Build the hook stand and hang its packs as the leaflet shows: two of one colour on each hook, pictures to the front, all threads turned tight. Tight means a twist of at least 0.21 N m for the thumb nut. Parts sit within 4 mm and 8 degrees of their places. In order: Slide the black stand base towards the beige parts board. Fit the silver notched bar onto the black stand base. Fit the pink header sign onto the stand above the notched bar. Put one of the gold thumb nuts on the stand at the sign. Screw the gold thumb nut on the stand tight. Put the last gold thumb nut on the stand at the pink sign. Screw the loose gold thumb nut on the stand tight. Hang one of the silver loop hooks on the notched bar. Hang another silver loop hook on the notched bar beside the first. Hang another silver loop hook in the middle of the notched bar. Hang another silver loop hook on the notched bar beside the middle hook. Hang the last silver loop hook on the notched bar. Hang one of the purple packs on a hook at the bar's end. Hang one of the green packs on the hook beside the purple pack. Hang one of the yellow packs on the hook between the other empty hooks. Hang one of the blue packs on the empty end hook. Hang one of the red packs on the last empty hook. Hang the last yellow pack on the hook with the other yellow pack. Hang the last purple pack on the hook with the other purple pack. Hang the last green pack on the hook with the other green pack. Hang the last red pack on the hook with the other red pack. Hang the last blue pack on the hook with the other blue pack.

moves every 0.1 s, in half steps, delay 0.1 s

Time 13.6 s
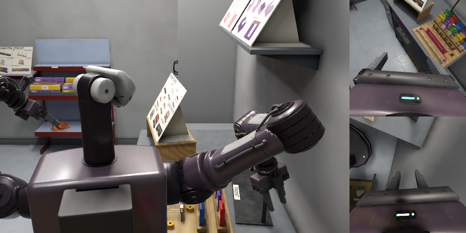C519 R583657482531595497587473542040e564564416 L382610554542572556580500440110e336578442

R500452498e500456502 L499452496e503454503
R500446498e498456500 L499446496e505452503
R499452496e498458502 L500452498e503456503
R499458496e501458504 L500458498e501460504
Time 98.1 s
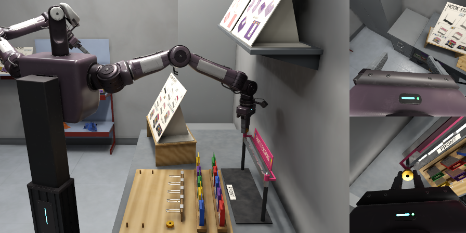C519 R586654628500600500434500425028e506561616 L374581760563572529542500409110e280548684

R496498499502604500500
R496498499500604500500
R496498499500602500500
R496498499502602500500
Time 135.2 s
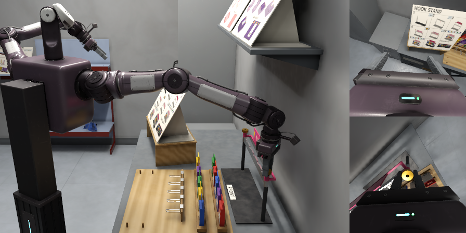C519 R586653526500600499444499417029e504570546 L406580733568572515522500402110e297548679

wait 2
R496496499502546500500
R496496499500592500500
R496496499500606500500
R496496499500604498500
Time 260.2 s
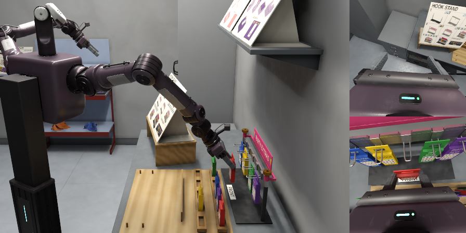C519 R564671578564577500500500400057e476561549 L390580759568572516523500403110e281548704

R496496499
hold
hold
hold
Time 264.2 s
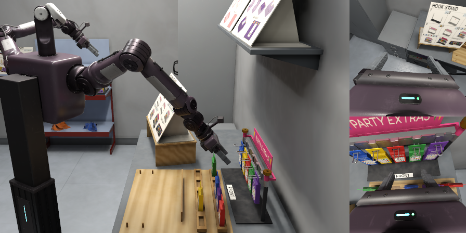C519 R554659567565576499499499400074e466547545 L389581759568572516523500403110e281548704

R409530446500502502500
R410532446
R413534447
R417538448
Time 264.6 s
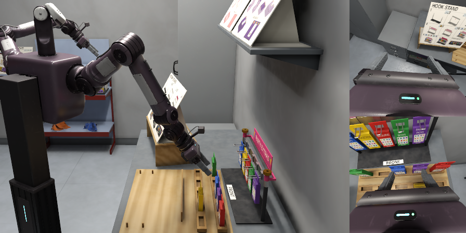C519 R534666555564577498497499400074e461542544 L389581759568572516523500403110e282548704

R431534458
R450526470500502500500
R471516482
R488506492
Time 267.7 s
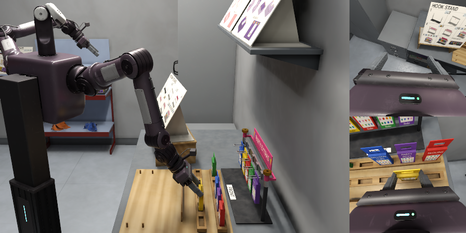C519 R528682545564577498496500400057e468554543 L390581759568572516523500403110e282548704

R506462558
R513462579500498500500
R515464589
R518470592
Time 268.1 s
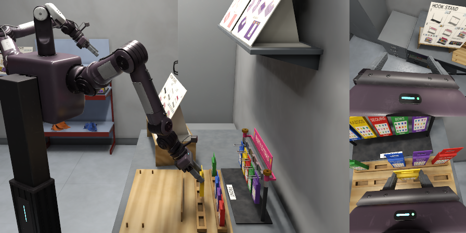C519 R530673560564577498497500400057e464548542 L389581759568572516523500403110e282548704

R522476591
R528482590500498500500
R541488585
R556492578500498500500
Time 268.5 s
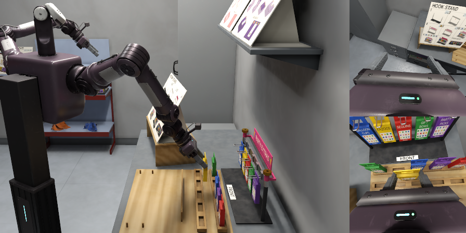C519 R536669580564577499498500400057e466551542 L389581759568572516523500403110e282548704

R571498562
R583502543
R584506529
R578506520
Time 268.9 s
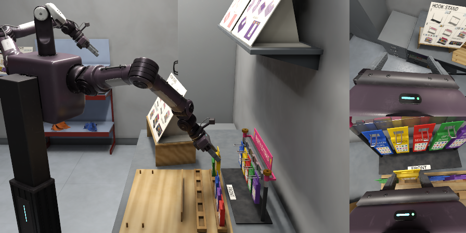C519 R553669593564577499499500400057e474563545 L390581759568572516523500403110e281548704

R558506514500498500500
R537504508
R515500505
hold
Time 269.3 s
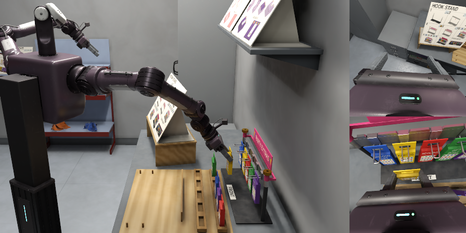C519 R565671596564577499500500400057e479572549 L390581759568572516523500403110e281548704

hold
hold
hold
hold
hold
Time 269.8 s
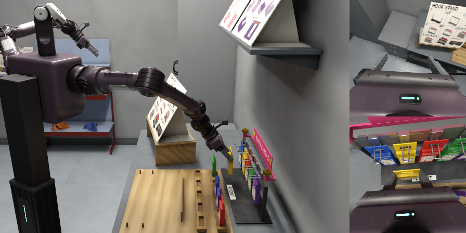C519 R565671596564577500500500400057e479572549 L389581759568572516523500403110e281548704

hold
R510496500502500498500
R522496499
R526498498500500498500
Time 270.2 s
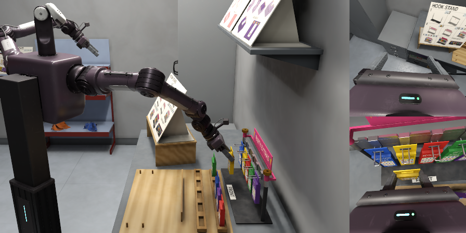C519 R567671596564577500500500400057e479573549 L389581759568572516523500403110e281548704

R527498500
R525500501
R524500499
R520502498
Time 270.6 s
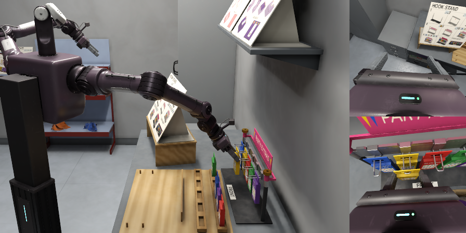C519 R573672596565576500500500400057e481576551 L390581759568572516523500403110e281548704

R516502499
R508500498
R502498498
R498498498
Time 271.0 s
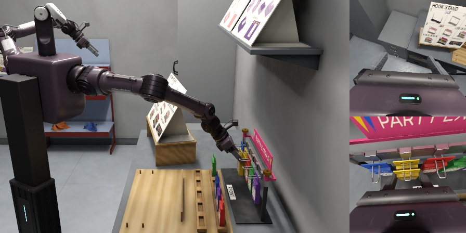C519 R576672596565576500500500400057e482579553 L390581759568572516523500403110e281548704

hold
R496498501500500500510
R496498501500500500506
hold
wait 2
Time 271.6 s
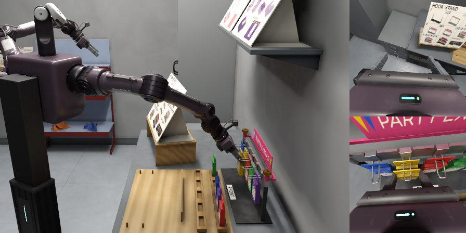C519 R576673596565576500500500400060e482579553 L389581759568572516523500403110e281548704

hold
hold
hold
hold
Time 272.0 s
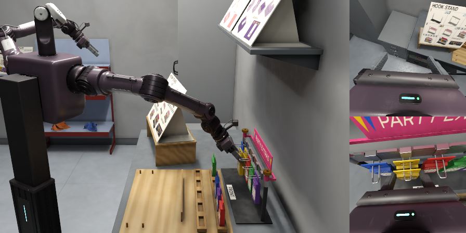C519 R576673596565576500500500400063e482579553 L389581759568572516523500403110e281548704

hold
R496494499
R487480499
R479464498
R471448498
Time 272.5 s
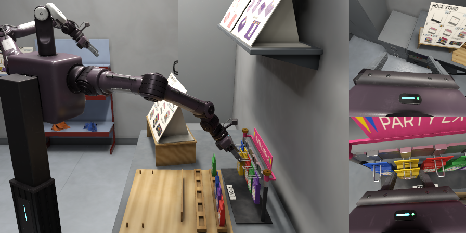C519 R575670596565576500500500400063e482578552 L390581759568572516523500403110e281548704

R463440498500500500511
R463450492
R463468481
R456488456
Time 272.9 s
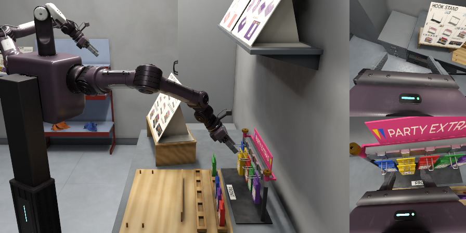C519 R568659595565576500500500400074e477569548 L389581759568572516523500403110e281548703

R447502434500502500500
R441510419
R439516415
R441522415
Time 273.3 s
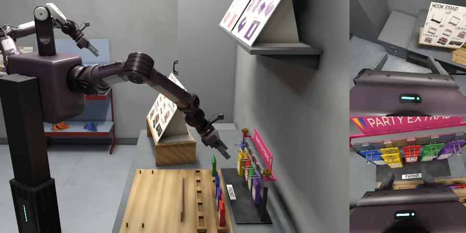C519 R557660580565576499499500400074e470558542 L390581759568572516523500403110e281548704

R444528414
R446532413500502500500
R448534413
R451534414500502500500
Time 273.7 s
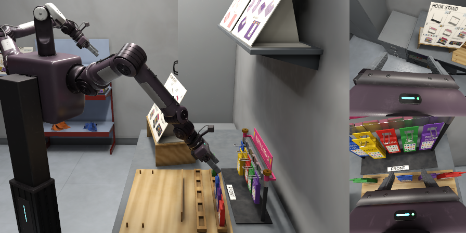C519 R545667561565576498498500400074e463551540 L389581759568572516523500403110e281548704

R454532422
R466524440
R477516462
R488508482
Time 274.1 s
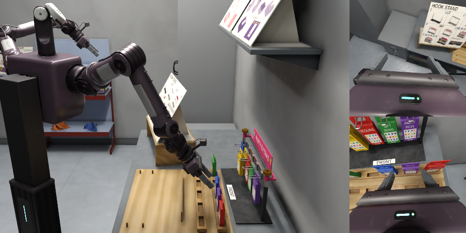C519 R537674546565576498497500400074e462550539 L389580759568572516523500403110e282548704

hold
R496498499
hold
hold
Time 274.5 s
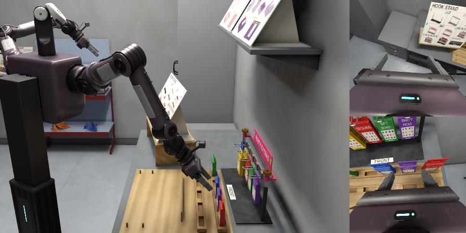C519 R536675544565576498497500400074e463551539 L390581759568572516523500403110e282548704

hold
hold
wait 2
R510512500
R524528499500502502500
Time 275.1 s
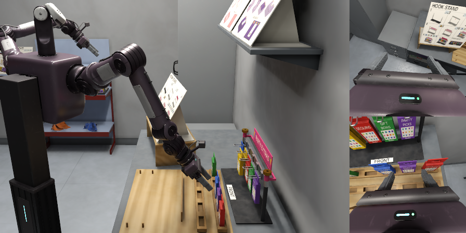C519 R537675544565576498497500400074e463551539 L389581759568572516523500403110e282548704

R534540497
R536542496
R528536498
R518522500
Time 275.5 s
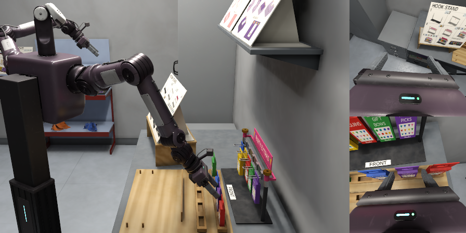C519 R544684544564577498496500400074e469559541 L390581759568572516523500403110e282548704

R506508499
hold
hold
R498498498500500500480
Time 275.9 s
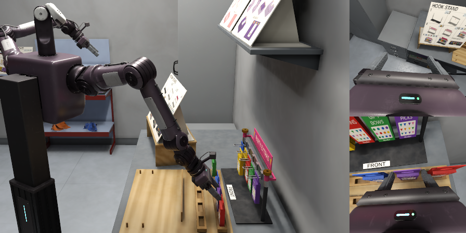C519 R546686544564577498496500400074e471562542 L389581759568572516523500403110e281548704

hold
hold
hold
hold
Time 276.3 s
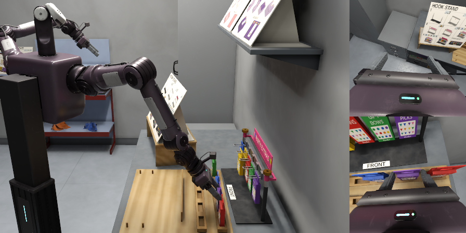C519 R546686544564577497496500400063e471562542 L390581759568572516523500403110e282548704

hold
hold
hold
R498480498
R500460498
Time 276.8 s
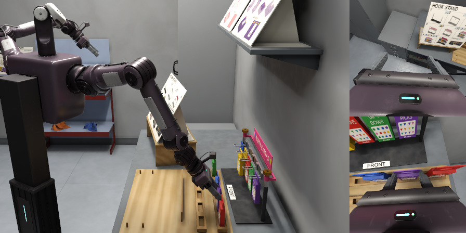C519 R546686544564577498496500400057e471562542 L389581759568572516523500403110e281548704

R516446497500498500500
R536442494
R559450487500496500500
R573466486
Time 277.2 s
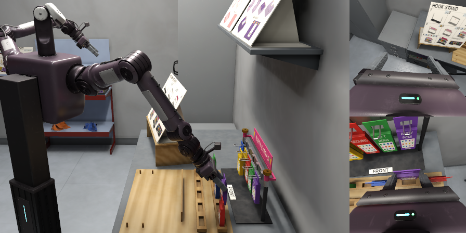C519 R552674543564577498497500400057e467557540 L389581759568572516523500403110e281548704

R563480488500498500500
R541490491500498500500
R517494494
hold
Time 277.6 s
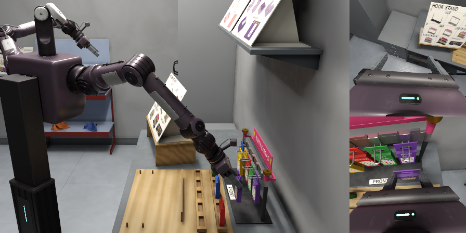C519 R565671541563577500500500400057e470560541 L390581759568572516523500403110e282548704

hold
hold
hold
hold
